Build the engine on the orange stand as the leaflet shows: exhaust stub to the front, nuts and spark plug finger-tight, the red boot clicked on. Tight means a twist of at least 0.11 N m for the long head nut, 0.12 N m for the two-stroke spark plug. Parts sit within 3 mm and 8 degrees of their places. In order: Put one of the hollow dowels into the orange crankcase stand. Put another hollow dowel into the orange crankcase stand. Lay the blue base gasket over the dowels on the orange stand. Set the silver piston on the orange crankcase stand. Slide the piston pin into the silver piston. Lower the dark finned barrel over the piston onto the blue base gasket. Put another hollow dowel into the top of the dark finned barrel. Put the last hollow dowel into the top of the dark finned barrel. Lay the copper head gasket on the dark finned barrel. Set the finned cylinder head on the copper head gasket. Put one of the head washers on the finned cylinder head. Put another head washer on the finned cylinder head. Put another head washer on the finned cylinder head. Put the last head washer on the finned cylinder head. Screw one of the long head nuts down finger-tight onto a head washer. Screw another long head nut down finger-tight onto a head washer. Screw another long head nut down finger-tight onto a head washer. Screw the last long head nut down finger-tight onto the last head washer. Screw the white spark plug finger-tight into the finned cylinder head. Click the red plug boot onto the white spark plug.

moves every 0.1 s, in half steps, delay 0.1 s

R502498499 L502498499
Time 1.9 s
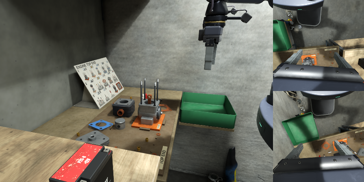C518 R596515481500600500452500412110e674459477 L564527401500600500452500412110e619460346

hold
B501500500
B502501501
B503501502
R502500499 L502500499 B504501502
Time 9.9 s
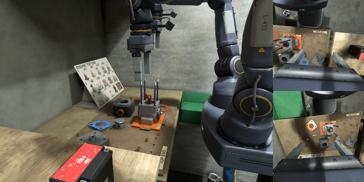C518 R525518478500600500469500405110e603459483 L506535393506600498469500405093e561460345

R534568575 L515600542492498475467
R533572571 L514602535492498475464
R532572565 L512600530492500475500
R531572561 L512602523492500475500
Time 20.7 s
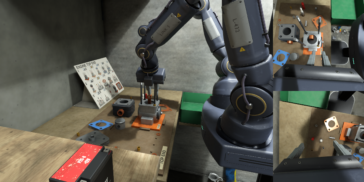C518 R518555519515599500500500400094e582468492 L518561432516590541593501463021e550462362

R427546544504452479460 L469456411469548519500
R429552544506450478460 L464464405470550521500
R435560543511450478469 L461472404472548522500
R440570539511450480500 L459478404475546523500
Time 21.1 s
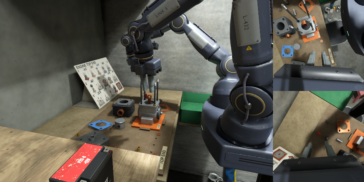C518 R502566529530595511536499407037e558487495 L510553413513598516575501433021e555460357

R450578535512452482500 L464486415480540521500
R460582529513456484500 L470492430485530517500
R477574518511472491500 L481496454491516510500
R490562508507486497500 L491498471
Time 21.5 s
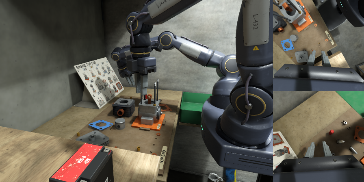C518 R492583535536589529564499424027e543508493 L503550396501600501555500417021e559460352

R497542503 L497498486499502503500
R500526500
R502512499501498502500
R503502501
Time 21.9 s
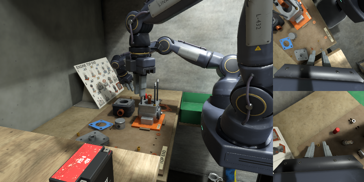C518 R491592536535588532568500426027e541515492 L502550394500600500554500416021e560460350

hold
hold
hold
R502508499
R501520502
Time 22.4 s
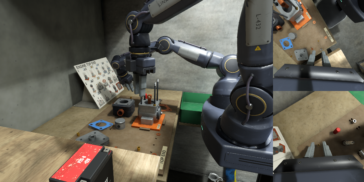C518 R491592536535588533568500426027e541514492 L502550394500600500554500416021e560460350

R501534504
R501542504
R503540501
R502532499
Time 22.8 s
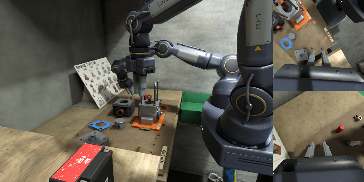C518 R491600537535588532568500426027e539519493 L502550394500600500554500416021e560460350

R502520499
R502512499
hold
hold
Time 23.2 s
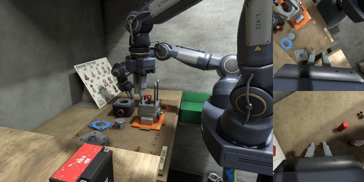C518 R491604537535588533568500426027e539523493 L502550394500600500554500416021e560460350

R502498499500502500473
hold
R504498499500500500500
hold
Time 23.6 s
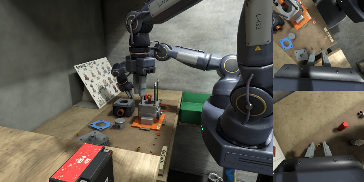C518 R491604537535588532567500426023e539523493 L502550394500600500554500416021e560460350

R502498499
hold
hold
hold
R502486499
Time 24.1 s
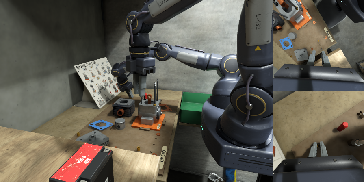C518 R491604537535588532567500426011e539523493 L502550394500600500554500416021e560460350

R503470497
R503446492500504500500
R507424486500508500500
R510408472500518500500
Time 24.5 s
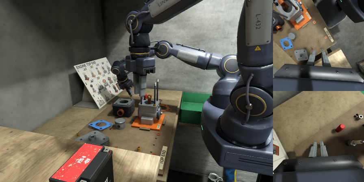C518 R491598537536588532567500425011e539519492 L502550394500600500554500416021e560460350

R515404457500528500500
R518410443499534498500
R521416435499536498500
R522420426500536500500
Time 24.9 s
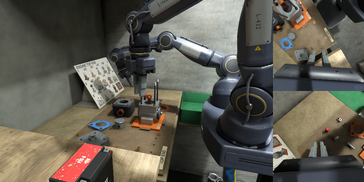C518 R494579528541588525552500414011e542508489 L502550394500600500554500416021e560460350

R524422421500538500500
R525428417499538498500
R525434412497538499500
R526438410498538501500
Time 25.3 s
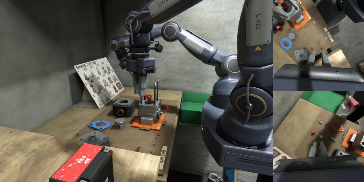C518 R498562512546588513527501404011e546496485 L502550394500600500554500416021e560460350

R526442410500536500500
R526446403499536498500
R525450402499538498500
R527454401500538500500
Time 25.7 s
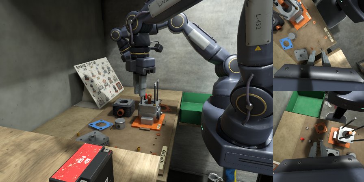C518 R504548489548588499496501400011e554484478 L502550394500600500554500416021e560460350

R527460401498536501500
R525472406498528501500
R522484416498520501500
R515504442500512500500
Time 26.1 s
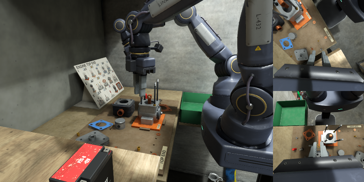C518 R509541471546588488475500403011e559477474 L502550394500600500554500416021e560460350

R510520466
R505526485
R502522495
R502512499
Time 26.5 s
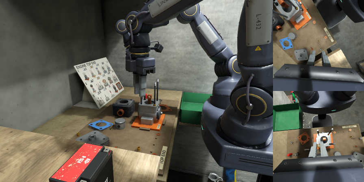C518 R511544462546588486470501405011e561475471 L502550393500600500554500416021e560460350

hold
hold
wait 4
R503500503
hold
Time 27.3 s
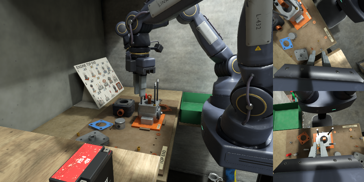C518 R511546462546588486470500405011e561476472 L502550393500600500554500416021e560460350

hold
hold
R504504500
R506510500497500499500
R506514500
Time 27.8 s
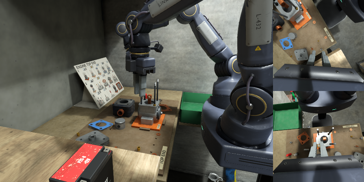C518 R511547462545588486470500405011e561476472 L502550393500600500554500416021e560460350

R504514499
R502510499
R502506499
R503502501
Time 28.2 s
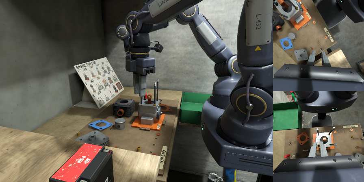C518 R512550462546587485470500405011e560476472 L502550394500600500554500416021e560460350

hold
hold
R503510501
R503524501
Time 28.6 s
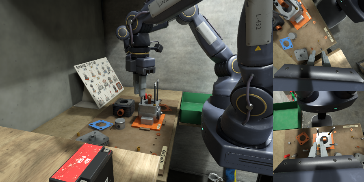C518 R512551462546588485470499405011e560476472 L502550393500600500554500416021e560460350

R503538501e488508492
R503546501
R503548501
R503548501
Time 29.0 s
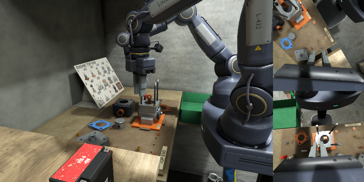C518 R512560462546587485470499405011e557479471 L502550393500600500554500416021e560459350

R502548499
R502548499
R503544501
R503540501
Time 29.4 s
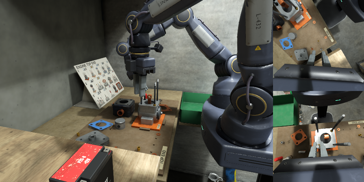C518 R512570462546587485470500405011e554481471 L502550394500600500554500416021e560459350

R503534501
R502530499
R502524499
R503518501
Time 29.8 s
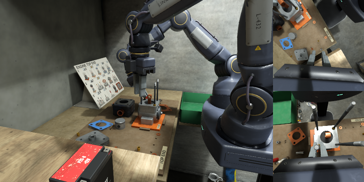C518 R512577462546587485470500405011e552484471 L502550394500600500554500416021e560459350

R503510501
R502506499
hold
hold
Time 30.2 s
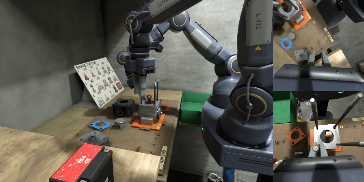C518 R512580462546587485470500405011e551485471 L502550394500600500554500416021e560459350

R503500501501500502510
hold
R503500501500500500500
hold
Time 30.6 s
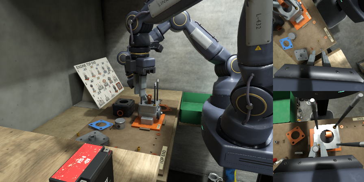C518 R512580462545588485470500405011e551485471 L502550393500600500554500416021e560459350

hold
hold
R503500501
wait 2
R496488501 L494498507
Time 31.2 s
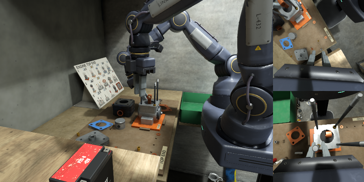C518 R512580462546588485470500405021e551485471 L502550393500600500554500416021e560459350

R487474505 L481500518499500498500
R476452510 L467504535502498495500
R468434513 L451506550505494491516
R469420519501500504500 L440510561508488488500
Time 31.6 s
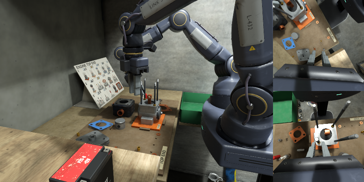C518 R508572464546588485470500405021e551485471 L496551399502600501555500416021e555460355

R477414529503500507500 L434516567511486485539
R504422548504500516500 L433522570513484484500
R532440565506500521500 L434526567515484483540e415558547
R555456573508500525500 L436530567515484483530e416568543
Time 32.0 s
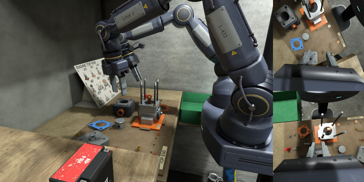C518 R505556472538592487470499405021e556480474 L481555414514599510564499423060e539468368

R567472576510500526500 L434536566516484485534
R574482576510500526500 L436544567516484485500
R578488576509500527500 L439550563517484484500
R577494573508500525500 L444556559518484486500
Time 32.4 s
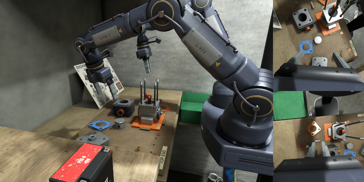C518 R519550489519598494470500405021e578466481 L467564428524594523572498431101e521484377

R576498571510500524500 L448564553516484487500
R567500566508500520500 L456576546516484487500
R556498553505500513500 L467582535515486490500
R538498536503500507500 L480576521511490496500
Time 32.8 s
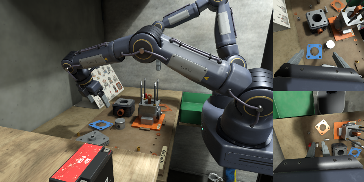C518 R534550504502600499470500405021e601460486 L456578439531588537579498439101e509506384

R523498521 L491564510506494498500
R513498510 L496542501
L500528500
hold
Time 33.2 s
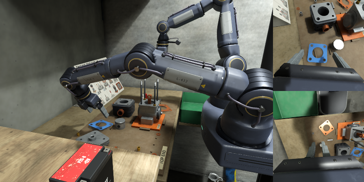C518 R538550508500600500470500405021e608460487 L454591441531585541581498442101e505519386

L503502497
hold
hold
L502498499
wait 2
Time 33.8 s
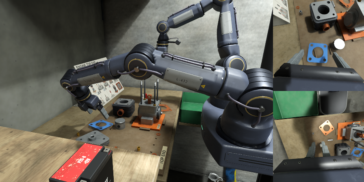C518 R538550508500600500470500405021e608460487 L454592441531586541582499442101e504519385

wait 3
R501500497
hold
R501498497
hold
hold
L502508499501500502500
L504520499
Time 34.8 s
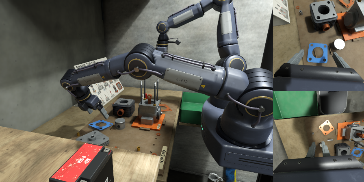C518 R538550508500600500470500405021e608460487 L454592441531586542582499442101e504519386

L503534497
L503542497
L502542499
L502532499
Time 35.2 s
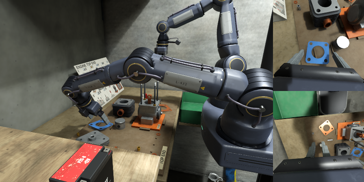C518 R538550508500600500470500405021e608460487 L454601441530586542582499442101e503524386

L502522499
L501512497
hold
hold
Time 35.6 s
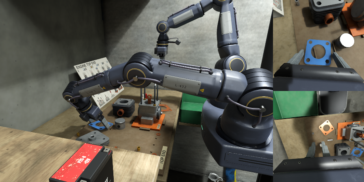C518 R538550508500600500470500405021e608460487 L454604441530586542581499442101e503526386

L502498499501500502497
L502498499500500500496
hold
hold
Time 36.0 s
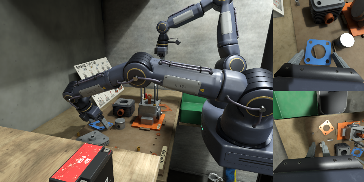C518 R538550508500600500470500405021e608460487 L454604441530586542582499442097e503526386

L502498499501500502497
hold
L504498499500500500497
hold
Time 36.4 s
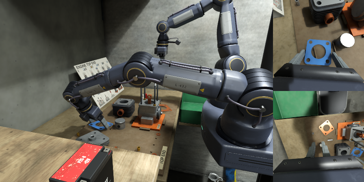C518 R538550508500600500470500405021e608460487 L454604441530586542581500442092e503526386

hold
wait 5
L504486499500500500497
L504468499
L504440499502498499500
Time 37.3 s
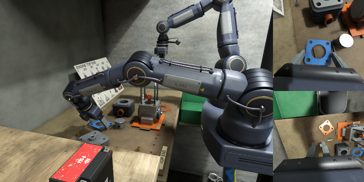C518 R538550508500600500470500405021e608460487 L454602441530586542582499442092e503524386

L508416499502496499500
L516400502502494499500
L526392505504490499500
L536392505504488499500
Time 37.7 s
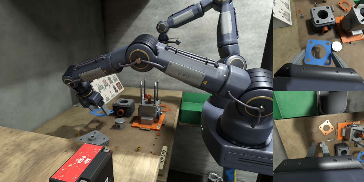C518 R538550508500600500470500405021e608460487 L456585441529585544584500445092e506513383

L547396505504488499500
L559404507505490496500
L567410510505490496500
L574420511504488499500
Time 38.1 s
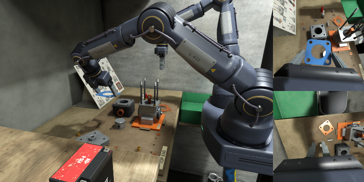C518 R538550508500600500470500405021e607460487 L467563443526583549588500453092e515492377

L582428510504488499500
L591436511503490497500
L595444511505490496500
L602454513506488498500
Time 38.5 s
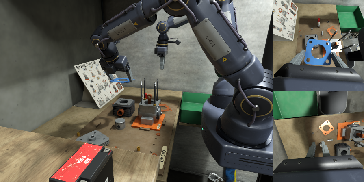C518 R538550508500600500470500405021e607460487 L488547446522581554593500462092e533472369

L604464512504488499500
L600480513504492499500
L595494511504494499500
L569512506502496499500
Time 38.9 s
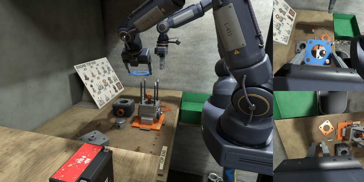C518 R538550508500600500470500405021e607460487 L507542449519579558595500468092e544465364

L545524504
L522528502
L507522501
L502512499
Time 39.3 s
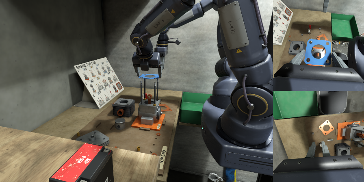C518 R538550508500600500470500405021e607460487 L515547450518579559595500470092e548463362

L501504497
hold
hold
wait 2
L502512499
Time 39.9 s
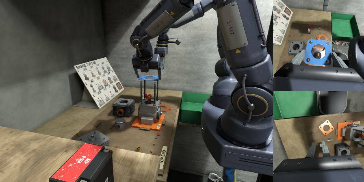C518 R538550508500600500470500405021e607460487 L515548450519579559595500470092e547463362

L502526499
L501538497
L501544497
L502550499
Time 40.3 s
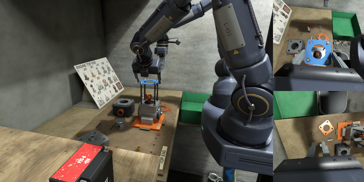C518 R538550508500600500470500405021e607460487 L515555450519579559595500470092e544465364

L502552499
L502550499
L501550497
L501546497
